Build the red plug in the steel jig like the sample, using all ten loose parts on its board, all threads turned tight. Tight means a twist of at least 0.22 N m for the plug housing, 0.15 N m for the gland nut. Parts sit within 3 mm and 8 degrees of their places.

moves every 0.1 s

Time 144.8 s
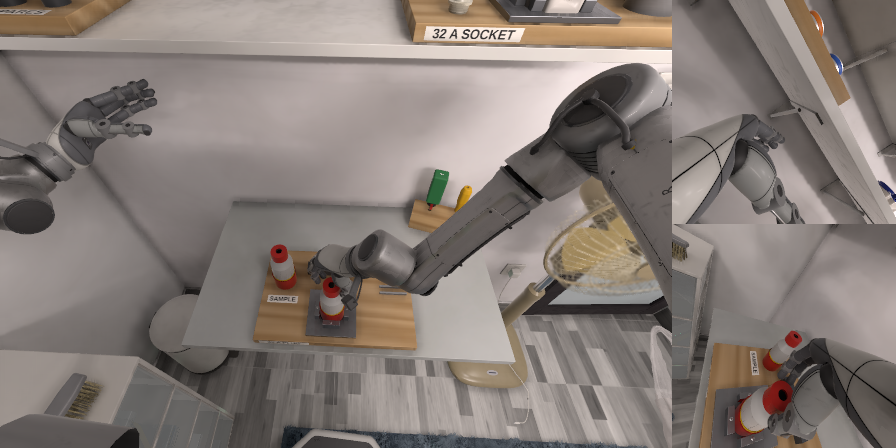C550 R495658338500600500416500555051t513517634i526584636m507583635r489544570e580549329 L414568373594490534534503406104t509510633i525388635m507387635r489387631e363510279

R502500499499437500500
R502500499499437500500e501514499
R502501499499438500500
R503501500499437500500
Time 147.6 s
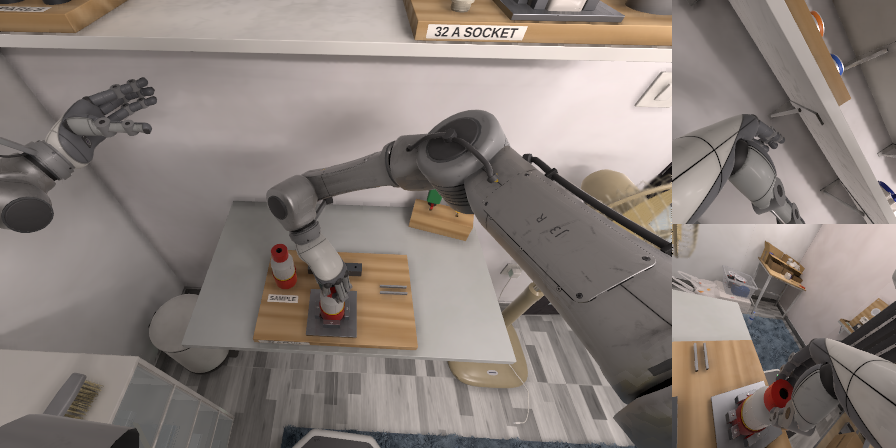C550 R496658338501600500554500416034t514525634i526575636m507576635r489545563e543563329 L414567373594490534534503406104t509510633i525388635m507387635r489387631e364510278

R501501499500556501500t502524494r500501497
R502501499500557501500t502524494
R502501500500557501500t502524494r500501499
R501501500500557501500t502524493
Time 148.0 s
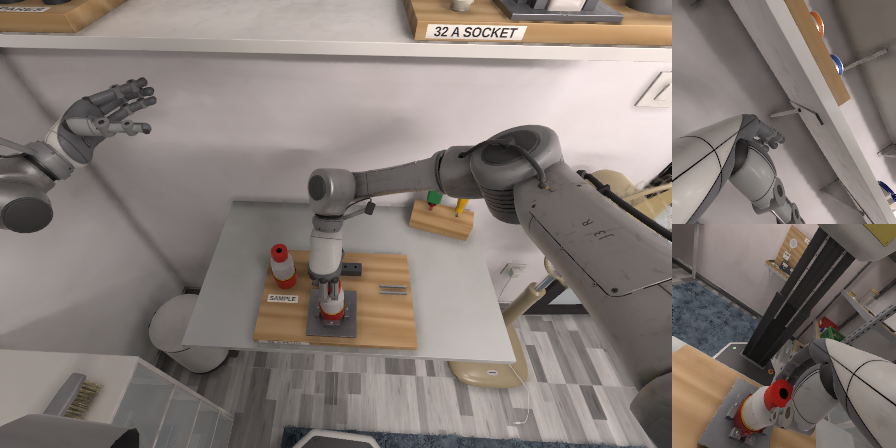C550 R496658338501600500487500401034t514525634i526575636m507576635r489546561e563568329 L414567373593490534534503406104t509510633i525388635m507387635r489387631e363510278

R501501499501557501500t501524493i498486496e556496493
R502502499501557501500t501524493
R502502499501557501500t501524493
R501501499501556501500t501524494
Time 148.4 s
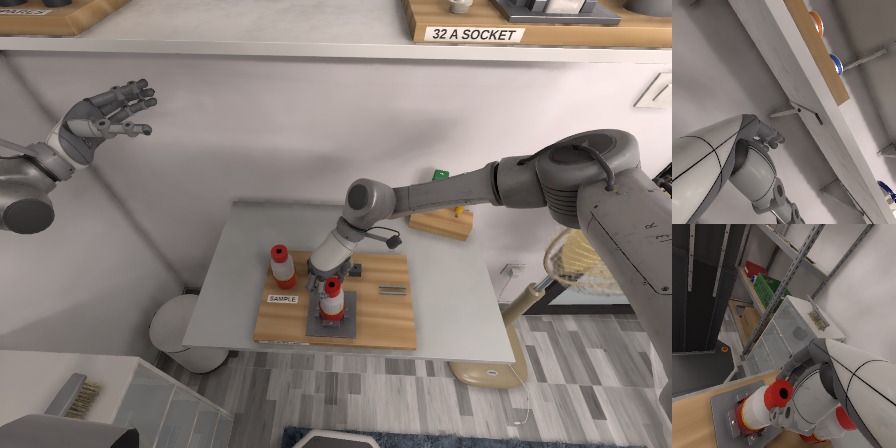C550 R496658338501600500420501440034t514525634i526575635m507576635r489546560e583567327 L414567373594490534534503406104t509510633i525388635m507387635r489387631e363510279

R501501499501556501500t501524494
R500502498500557501500t501524493
R499501497500557501500t501524493i498487497e448427517 Le501499501
R499500498500556501500t501524493e432436514
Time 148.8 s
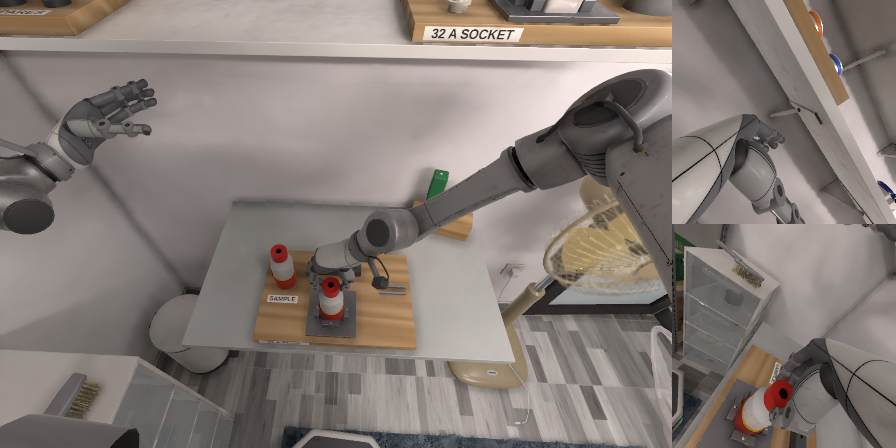C550 R494658338500600498403500526034t514524634i526574635m507575635r489546560e578547330 L414567374594490534534503406104t509510633i525388635m507387635r489387631e363510279

R501500500501557500500t501525493e448466507
R503501500502557499500t501525493e477501503
R505502499502557498500t501525493e499529501
R506502497502555498500t501525493e509548499
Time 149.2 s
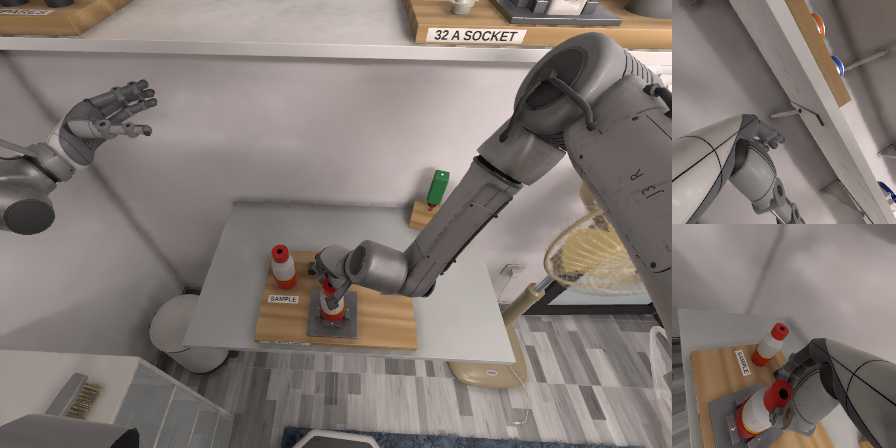C550 R495658339498600499451500587034t514525634i526574636m507575635r489546560e567545332 L414568373594490534534503406104t509510633i525388635m507387635r489387631e364510279

R505502496501546498500t501525493e501544498
R502502497501536498500t501525493e490528499
R499502498501531499500t501525493m500489496
R499502498501530499500t501525493e482514500
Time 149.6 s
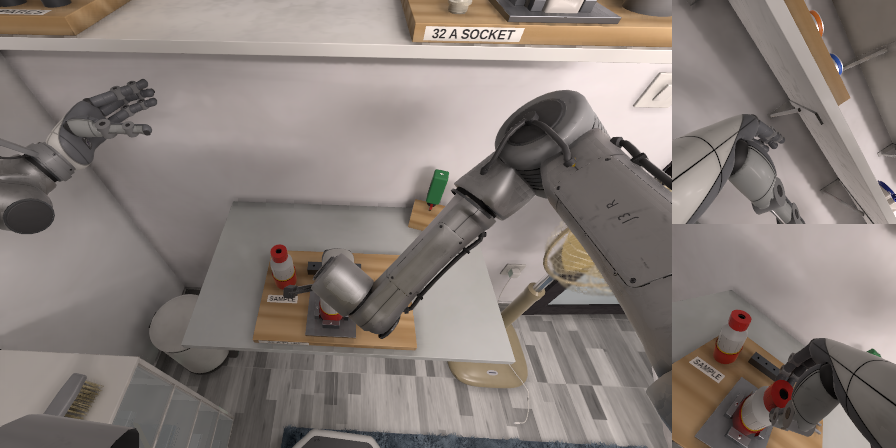C550 R496658339499600499501501600034t514525634i526574636m507575635r489546560e565559331 L414568374594490534534503406104t509510633i525388635m507387635r489387631e363510279

R500501497501530499500t501525493
R501501498500529499500t501525493
R501501498500525500500t501525493
R501501498500520500500t501525493
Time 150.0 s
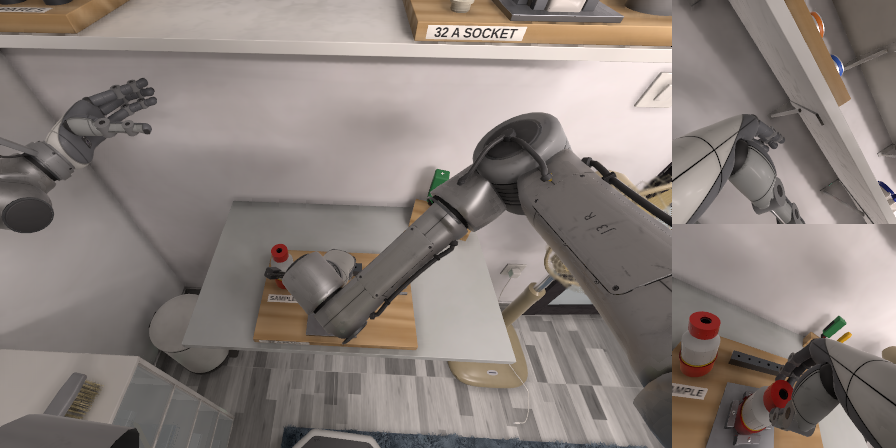C550 R496658338499600500544501590034t514524634i527574636m508575635r489546560e560565330 L414567374593490534534503406104t509510633i525388635m507387635r489387631e364510279

R501501498500512499500t501525493e496512497
Rt501525493
Rt501525493
Rt502525493
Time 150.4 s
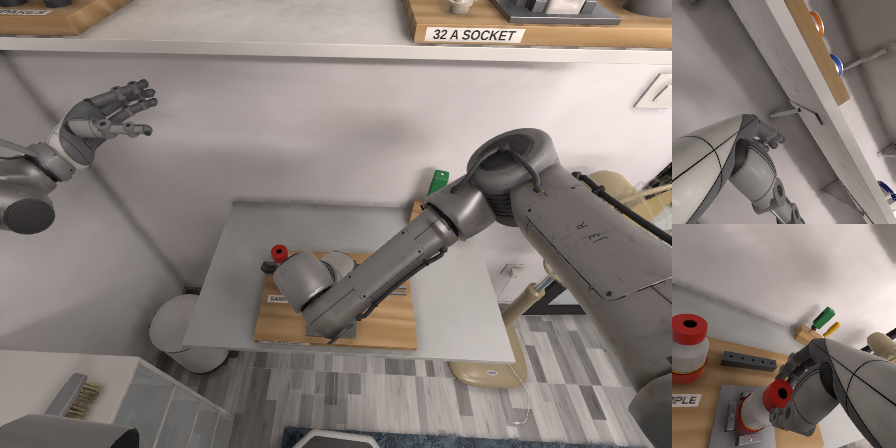C550 R496659338500600500553500585034t514525634i527574636m508575635r489546560e559569329 L414568374594490534534503406104t509510633i525388635m507387635r489387631e364510279

Rt502525493
Rt502525493
Rt502525493
R500501500t502525493
Rt502525493
Rt502525493
Rt502525493
Rt502525493
Rt501513497i498493498m500495498
Rt500501500i500499500m500499500
Rt500499500i500501500m500501500
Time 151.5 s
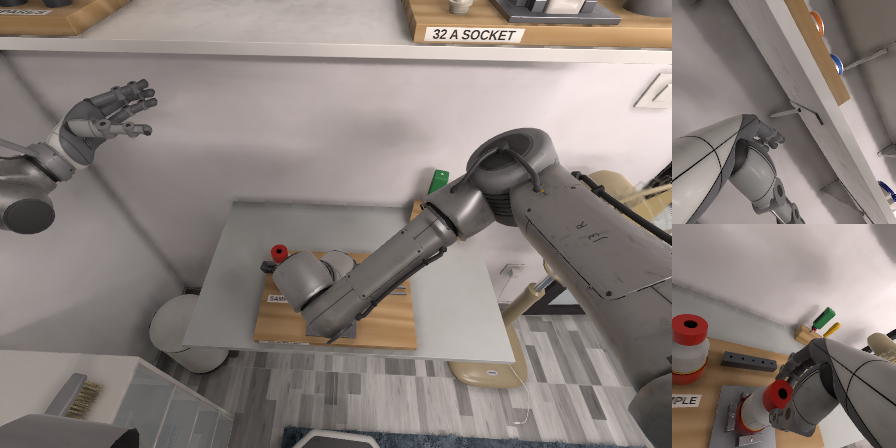C550 R496659338500600500553500585037t514523634i527575636m508575635r489546560e559569329 L414568374593490534534503406104t509510633i525388635m507387635r489387631e364510279

hold
Rt500500499i500501500m500501500
Ri500501500m500501500
R501500499t499496500i500505500m500505500
Rt499493500i499509500m500509500r500498505
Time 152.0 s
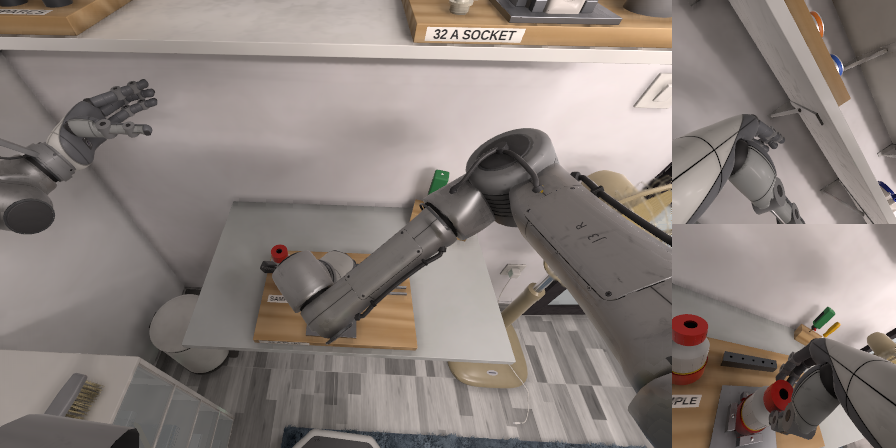C550 R496659338500600500553500585041t514521634i527578636m508578635r489546560e559569329 L414568374593490534534503406104t509510633i525388635m507387635r489387631e364510279

Rt499493500i499509500m500509500r500499506
Rt499497500i499505500m499505500r500499506
Rm499501500r500499506
hold
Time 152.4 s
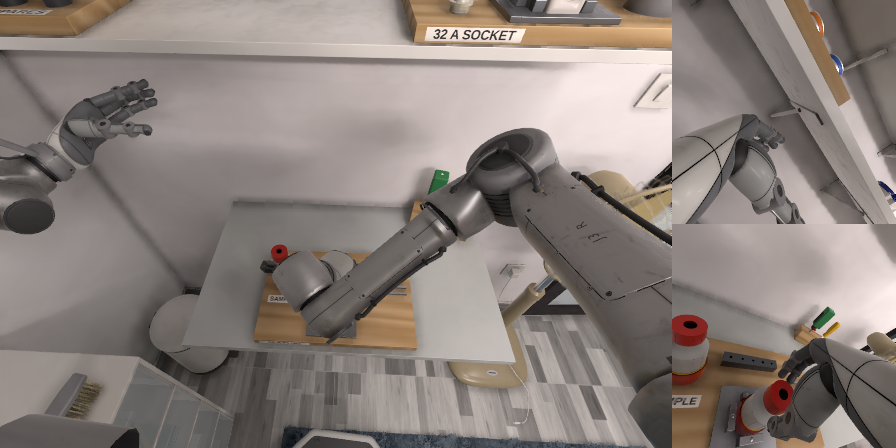C550 R496659338500600500553500585056t513515634i526586636m507587635r489544567e559569329 L414568373593490534534503406104t509510633i525388635m507387635r489387631e364510279

R501496499t501505500i500496500m500496500r500499503
R501487499t501506500i500495500m500495500
R503477498502499502500t499496500i500504500m500504500
R508470495503497505500t498490500i500510500m500510500e519476504
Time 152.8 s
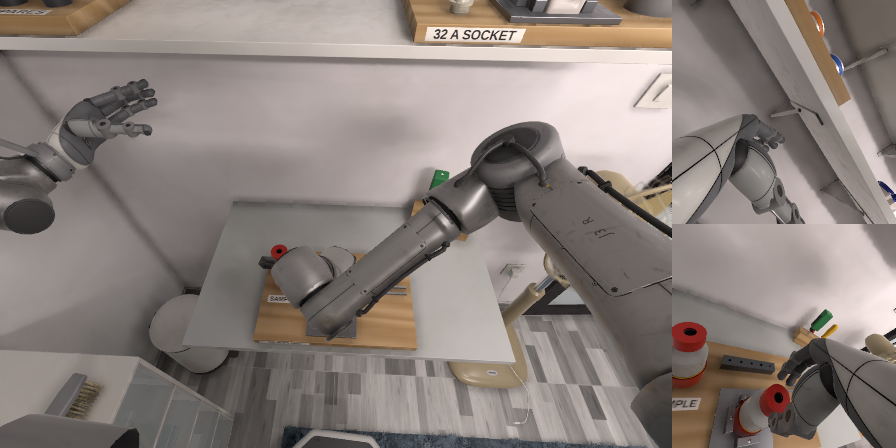C550 R496654338499600501553500585050t513518634i526584636m507584635r489543571e561566330 L414568373593490534534503406104t509510633i525388635m507387635r489387631e364510279

R516471492505494508500i500510500m500510500e531476502
R524476488506492511500t499495500e546486497
R530484484507491514500e561506488
R534490483507491515500e572521478
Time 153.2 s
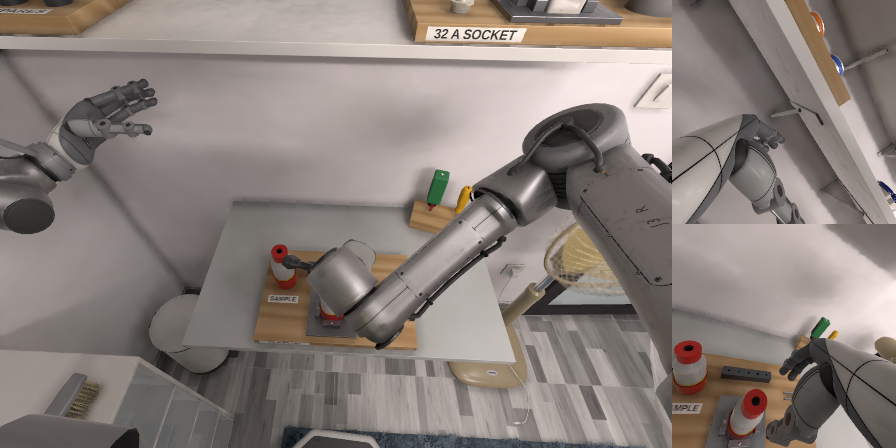C550 R503643335484598508544500590069t512508634i526594636m507594635r489543571e579561329 L414568373594490534534503406104t509510633i525388635m507387635r489387631e364510279

R535494482506491515500e578528468
R536497482506491515500e580531457
R535500482506491515500e578530447
R534502483506491515500e572517444
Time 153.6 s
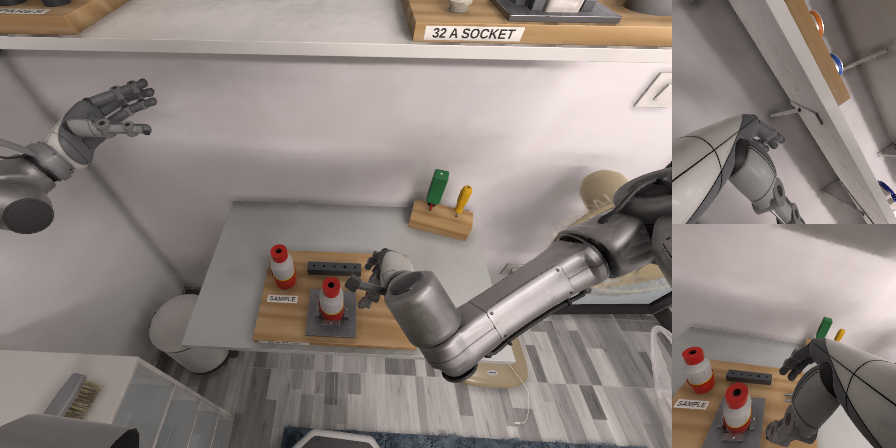C550 R516640329463592512532500595070t512508634i526594636m507594635r489543571e609574313 L414567373594490534534503406104t509510633i525388635m507387635r489387631e363510279

R530505485505492513500e558503451
R523506488503494510500
R514505492501496507500
R507504496
